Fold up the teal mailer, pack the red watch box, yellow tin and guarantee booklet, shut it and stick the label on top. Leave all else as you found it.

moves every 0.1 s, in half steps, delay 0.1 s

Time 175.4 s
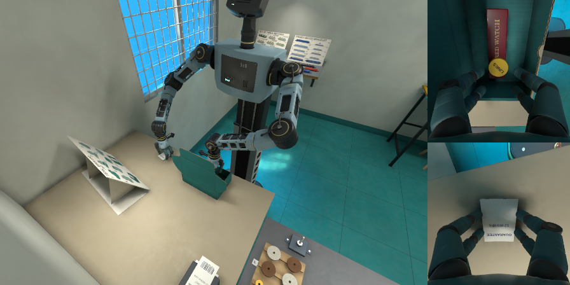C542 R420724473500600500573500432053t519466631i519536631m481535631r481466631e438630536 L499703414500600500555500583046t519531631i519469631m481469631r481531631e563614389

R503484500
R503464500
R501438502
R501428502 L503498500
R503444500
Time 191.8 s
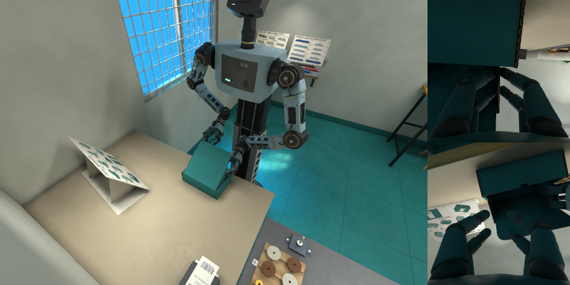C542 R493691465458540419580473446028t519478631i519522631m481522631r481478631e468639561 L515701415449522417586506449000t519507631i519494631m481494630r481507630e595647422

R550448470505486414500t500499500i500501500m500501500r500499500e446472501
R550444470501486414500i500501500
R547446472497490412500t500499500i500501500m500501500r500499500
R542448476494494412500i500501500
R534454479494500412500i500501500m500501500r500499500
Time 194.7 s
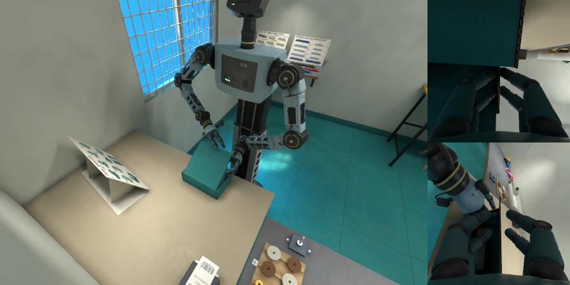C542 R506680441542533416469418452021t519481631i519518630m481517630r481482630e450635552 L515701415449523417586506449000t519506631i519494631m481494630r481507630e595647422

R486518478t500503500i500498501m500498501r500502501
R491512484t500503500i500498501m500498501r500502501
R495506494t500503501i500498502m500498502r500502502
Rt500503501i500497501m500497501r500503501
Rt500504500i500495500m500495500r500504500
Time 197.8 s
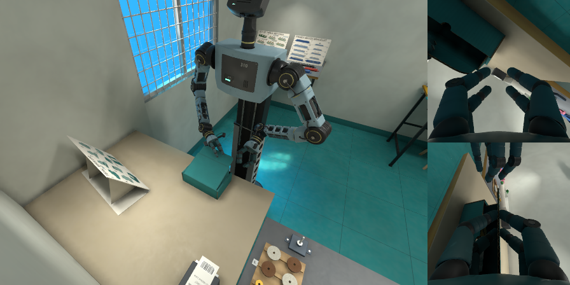C542 R507696443538516409484404476000t519494630i519506631m481507631r481494631e475645555 L539699428448551432581554479026t519521631i519479631m481479631r481521631e617636418

R496486495508500497500 L504504435572462533500
R496484495506500495500 L497500432571460532500i500499500m500499500r500501500
R496484495505500496500 L488498431569458528500
R495484494505500496500 L481496432569458526500
R496484495505500496500 L471494432569454526500
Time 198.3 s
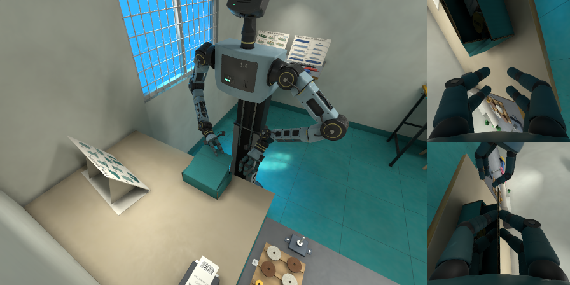C542 R507693442538519410481406472000t519494630i519506631m481507631r481494631e471643556 L540701414449571452563569536027t519521631i519479631m481479631r481521631e623620407

R496484495505500496500 L464492432570452523500
R496484495505500496500 L456490435568450521500
R496484495506500495500 L450488437569450518500t500501500
R496484495508500497500 L443488440568448517500
R496484495506500498500 L438488444568448514500
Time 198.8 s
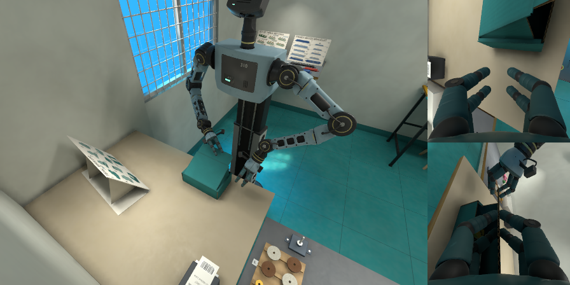C542 R506690441539522411478408468000t519494630i519506631m481507631r481494631e466642555 L532700399450583474529544585027t519522631i519478631m481478631r481522631e622613401

R496484495503500498500 L433490450568448511500e454506469
R496484495503500498500 L428490454569446508500i500499500m500499500r500501500
R495486494 L423492460569446506500
R495486494 L426494468565450504500
Rt500520488i500466474r500533475 L448494481545464504500
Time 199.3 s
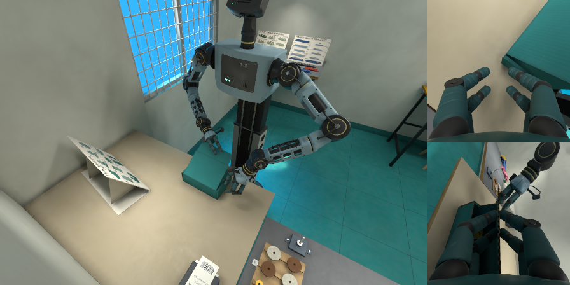C542 R505686439539525411476410464000t519494630i519506631m481506631r481494631e461641554 L517698388449586498488495599029t519522631i519478631m481478631r481522631e612615395

L475496494
hold
hold
L502500503500500500500
hold
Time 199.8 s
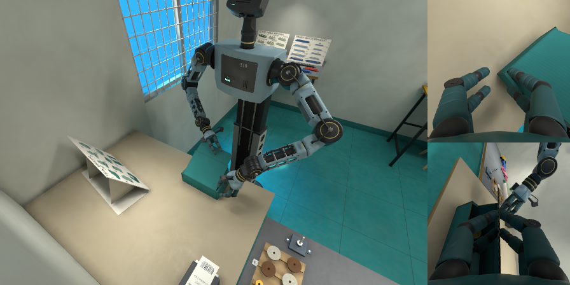C542 R504685438539525411476410464000t519494630i519506631m481506631r481494631e460640553 L510698385447585507473475593029t519522631i519477631m481477631r481523631e607617394

hold
R499494498 L470500493523482498500
R498490497500498500500 L439504486548464497500
R495486494 L411508484564452495500
R492486493 L401514491568450491500
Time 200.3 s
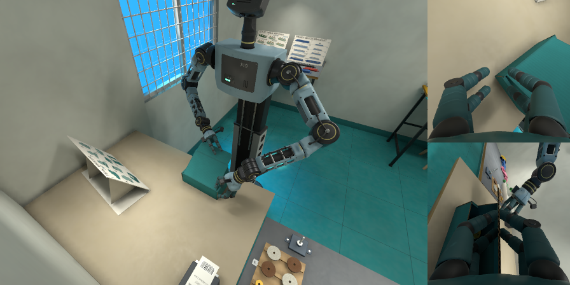C542 R504685438539525412476410464000t519494630i519506631m481506631r481494631e459640553 L506698384447584513464464586029t519522631i519477631m481477631r481523631e602620393

R492484493500500500500 L399528508566454491500
R496484495m500467477r500534474 L401540524557458490500t500501500
R496486495 L422550539538472491500
R496486495 L445554546519484496500
R496486495 L462556549
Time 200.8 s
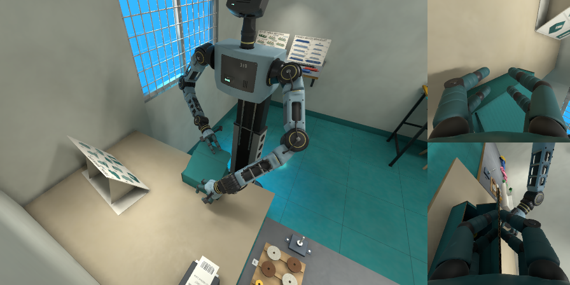C542 R503682436540525412475410463000t519494630i519506631m481506631r481493631e456639551 L484705387446577534438436546030t519523631i519477631m481477631r481523631e577630397

R496488495496500505500 L473552548
R498494494484500512500 L488540541
R497500492468500521500t500519489i500465473 L504526535
R497504492457500530500 L510512523e507502500
R497508492454502532500
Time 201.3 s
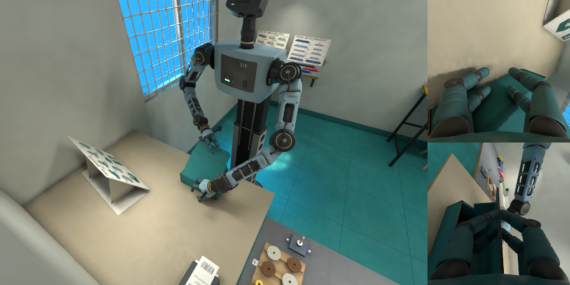C542 R502680434539520410480407470000t519494629i519507631m481505631r481493631e459640552 L478715396445576534436436542030t519523631i519477631m481477631r481523631e570635402

R494514492452502533500 Lr500501500
R493518490452502533500
R492520489454502532500
R493518488454502532500
R495520486454502532500
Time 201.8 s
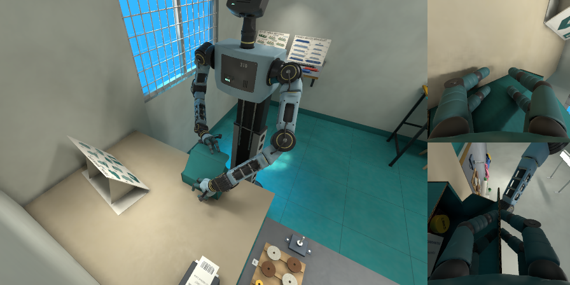C542 R500682433537496407503400505000t519494629i519507631m481505631r481493631e477647551 L479716397445577534436436543030t519523631i519477631m481477631r481522631e571635402

R495520486454502532500
R493522488454502532500t500518490r500535473 Lr500502500
R493522488456500531500
R492522486456500531500
R493518488460502527500
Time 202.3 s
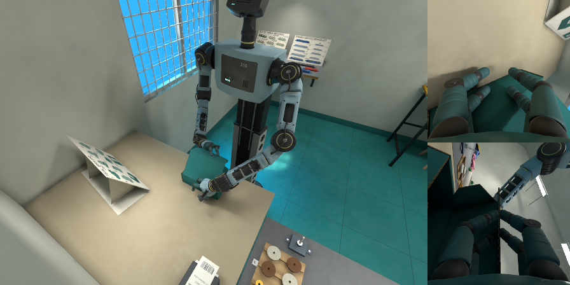C542 R499686431541473413525412539000t519494630i519507631m481505631r481493631e484653538 L479716397445576534436436543030t519523631i519477631m481477631r481523631e571635402

R499508496486502511500
R505496506514500492500
R510488513534500479500
R510486517542500473500
R510484517546502471500
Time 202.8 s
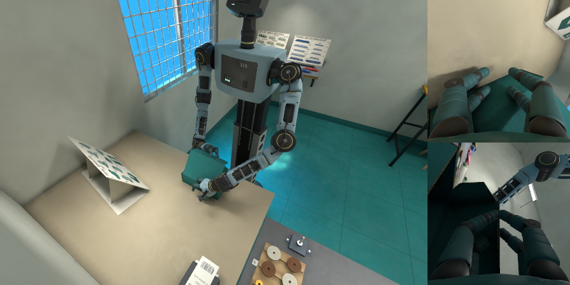C542 R499687430542469415529416545000t519494630i519506631m481506631r481493631e485653534 L479716397445576534436436543030t519523631i519477631m481477631r481524631e571635402

R510484517546502471500
R512486516546500471500 Lr500500499
R511488514541500472500t500514492i500472481m500474483r500528481
R507492510529500478500t500505498i500490495m500491496r500510495 Lr500499500
R505496506t500499500i500501500m500501500r500499500
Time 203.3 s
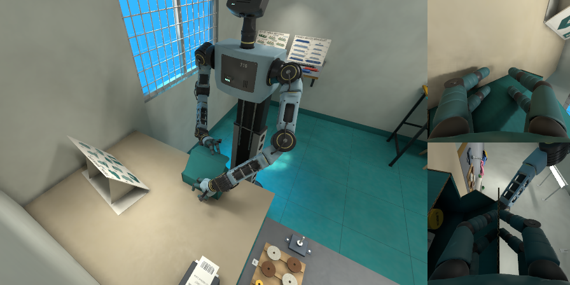C542 R501684433537491408510401514000t519493630i519506631m481506631r481493631e481649549 L479716397445576534436436543030t519523631i519477631m481477631r481524630e571635402

R502498503t500497500i500503500m500503500r500497500 Lm500501500
R501498502502500499500t500496500i500505500m500504500r500495500
Rt500491500i500509500m500510499r500491500
Rt500493501i500510500m500510499r500493500
Ri500507500m500506500
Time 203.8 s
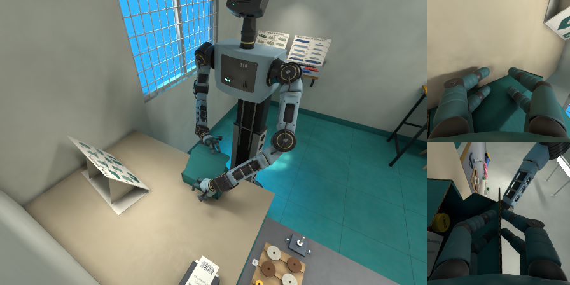C542 R501684434537495407504400507009t519488630i519512631m481512631r481488631e480648551 L479716397445576534436436542030t519523631i519477631m481477631r481523631e571635402

R502498503t500496501i500504500m500504500r500496500
R508496511503500498500t500497500
R514494519508500497500t500496500i500503500m500504500r500495500
R519492528511500494500t500497500
R522492536511500494500t500496500i500504500m500504500r500495500 Lm500499500
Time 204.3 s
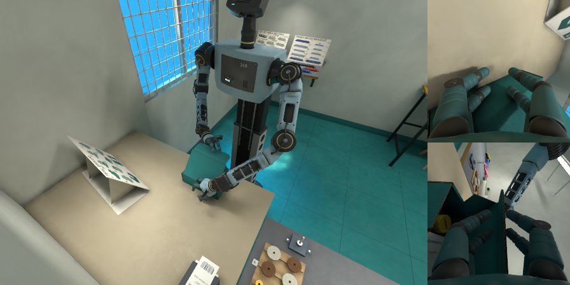C542 R502683435537496407503400505024t519480631i519520631m481520631r481481631e479647553 L479716397445576534436436542030t519523631i519477631m481477631r481523631e571635402

R528490544508500494500t500497500e513480540
R532490549506500495500
R526492538
hold
hold
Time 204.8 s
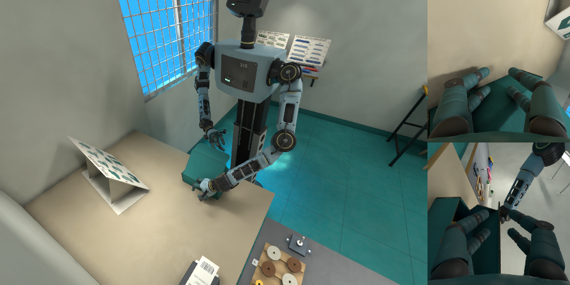C542 R508682444536501407500400498031t519476631i519524631m481524631r481476631e481642561 L479716397445577534436436542030t519523631i519477631m481477631r481523631e571635402

hold
hold
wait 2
L503500500
hold
hold
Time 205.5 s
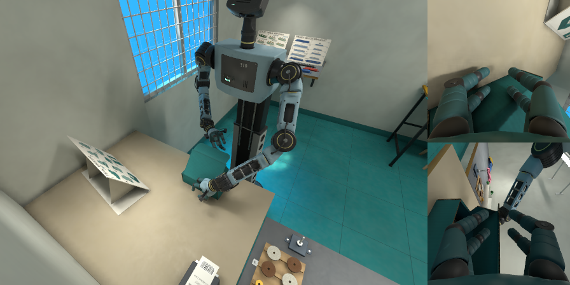C542 R508681445537501407499400499031t519476631i519524631m481524631r481476631e482642562 L479716397445577534436436542030t519523631i519477631m481477631r481523631e571635402

hold
R500486507523498490500t500499500m500501500
R500472510544496482500i500501500r500499500
R499456508562506483500t500499500 L501498502
R495450506570518493500t500499500i500502500m500501500r500499500
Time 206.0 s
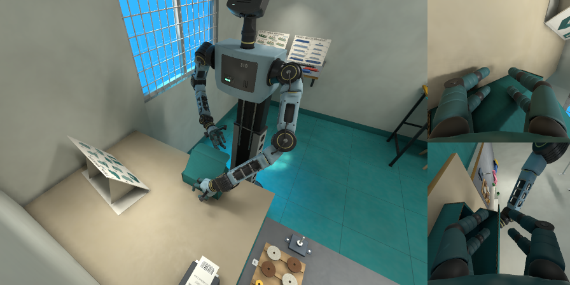C542 R509679445538514409493402482033t519476631i519524631m481524631r481476631e475640563 L480716397445577534436436542030t519523631i519477631m481477631r481523631e571635402

R493454500561536514500m500501500r500499500
R492462493546550535500t500499500m500502500r500499500
R494466479529562546500t500499500r500499500
R492464469515570546500t500498500i500501500m500502500r500498500e653574471
R486462458501578534500e672564459
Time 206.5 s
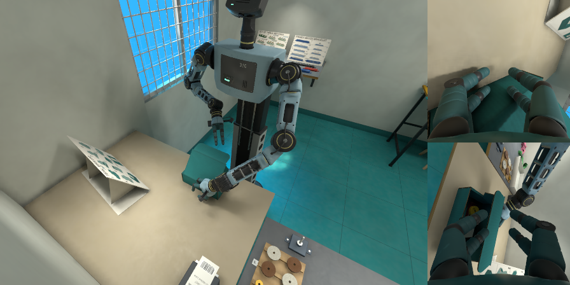C542 R506670443502550413495413450036t519474631i519526631m481526631r481474631e465640558 L479716397445577534436436542030t519523631i519477631m481477631r481523631e572635402

R481466452488580521500t500498500i500502500m500502500r500498500e664548445
R484486455480572507500
R486512465477556500500
R494536482486534495500
R499548496498516494500
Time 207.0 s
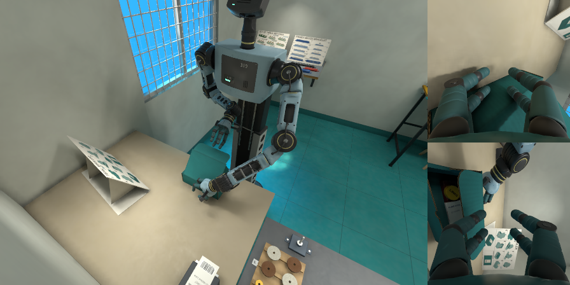C542 R502667434454541421481409464040t519472631i519528631m481528631r481472631e495650548 L480716397445576534436436542030t519523631i519477631m481477631r481523631e571635402

R503552508505504494500
R506552511508500494500
R507552512509500496500
R507552512509500496500
R504550509509500496500
